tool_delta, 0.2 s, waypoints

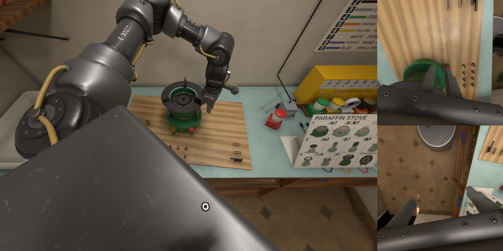R 423 333 -25, 0 100 0, -31 0 95, 110. L 103 538 467, 0 100 0, -46 0 -89, 22. Base. Head 43 56. Camera 777, 0 83 56, 100 0 0

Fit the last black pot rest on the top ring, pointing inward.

R500499500500500500500 L548518531500500491500 B500500500
